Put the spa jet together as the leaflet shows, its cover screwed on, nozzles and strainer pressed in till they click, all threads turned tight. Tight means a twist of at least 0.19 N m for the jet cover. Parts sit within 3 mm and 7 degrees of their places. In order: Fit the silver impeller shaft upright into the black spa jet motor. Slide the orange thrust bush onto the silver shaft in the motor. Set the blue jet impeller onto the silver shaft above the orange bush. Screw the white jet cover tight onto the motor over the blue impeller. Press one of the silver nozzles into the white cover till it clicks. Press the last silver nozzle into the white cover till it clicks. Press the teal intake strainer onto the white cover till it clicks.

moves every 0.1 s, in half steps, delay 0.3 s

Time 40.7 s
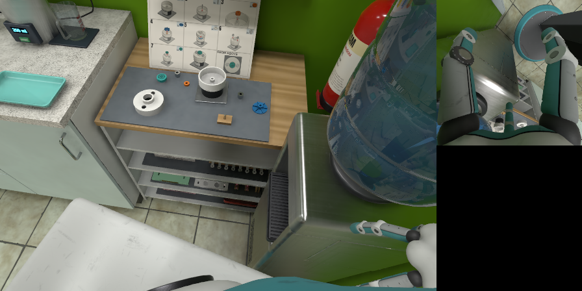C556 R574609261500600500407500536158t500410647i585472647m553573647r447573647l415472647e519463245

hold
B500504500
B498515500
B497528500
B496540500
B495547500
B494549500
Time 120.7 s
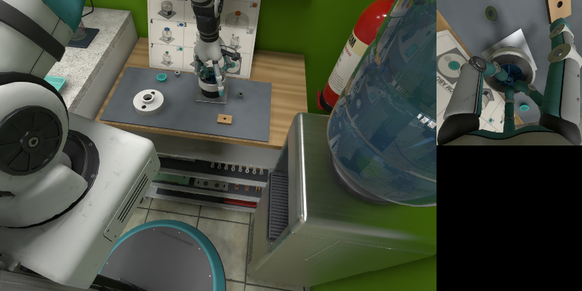C556 R496651427504600503400504497022t500481633i599467640m511515633r489515633l397467638e470510363

hold
hold
R501486496500498500500t500497500i501500499m502502500r498502500
R498476494500494500500t500494500m504505500r496505500
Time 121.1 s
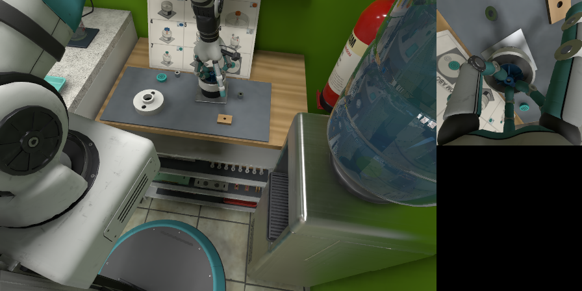C556 R496651427504600503400504497023t500480632i611464631m511516633r488516633l388463630e470510363

R487472494500486500500t500491500m506508500r495507500l499500499
R476472492500480500500t500490501m506509501r494509501
R461478487499472503500t500489505m507509505r493509505
R449484482499468503500t500490508m507509509r493509509
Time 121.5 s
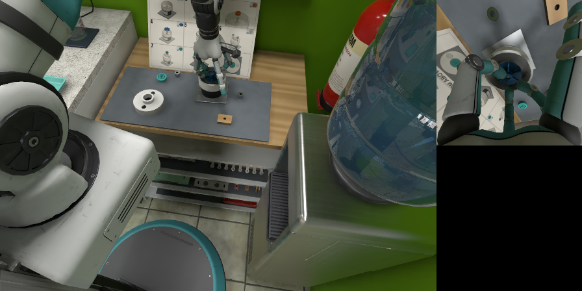C556 R494647426504600503400505492034t500474633i612464629m515520633r485520633l388464630e469507361

R441490479498466501500t500491511m507509512r493509512l498499498
R435492479498464501500t500491509m507509509r493509509
R433496480499466503500t500490505m506509505r494509505
R432500478499466503500t500490501m506509501r494509501l499500499
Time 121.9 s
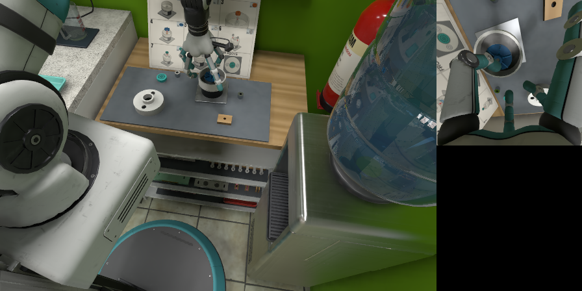C556 R484644423503600503405504469063t500461641i612464629m524532642r477532642l389464631e464501359

R432504478499466503500t500489500m506509500r494509500
R432506478498466501500t500488500m507509500r493509500
R432510478498466501500t500487500m507510500r493510500
R432510478499466503500t500488500m507510500r493510500
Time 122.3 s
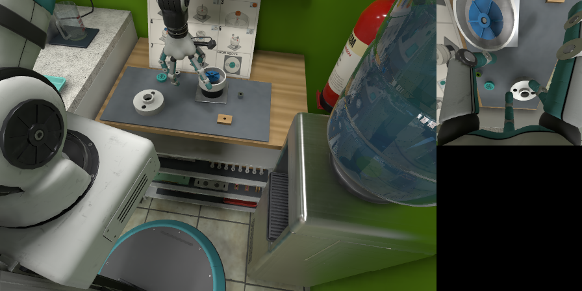C556 R470644419501600503415503447085t500450646i612464629m530541647r470541647l388463630e458498359

R434512477499466503500t500491500m505508500r495508500
R437514480500466500500
R442518481498466501500
R447518483498468501500
